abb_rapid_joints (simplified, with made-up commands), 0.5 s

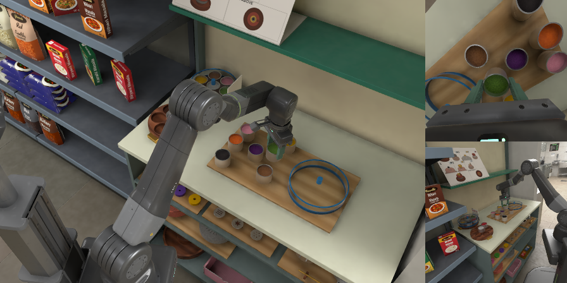R joints -57 51 61 0 68 26, 455 485 93, 0 0 -100, -51 86 0, 55. Torso joints 471. Base. Camera 361 -458 1200, -8 65 -75, 99 12 0
MoveAbsJ [-56.8,51.4,60.5,0.1,67.9,26.3], v10, fine, tool0;
g_MoveTo 55.3;
Set_torso [471.5];
Set_base [0.0,0.0,0.0];

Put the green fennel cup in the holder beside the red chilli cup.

MoveAbsJ [-66.6,48.9,60.6,0.0,70.3,25.3], v300, fine, tool0;
g_MoveTo 50.6;
Set_base [-0.1,0.0,0.0];
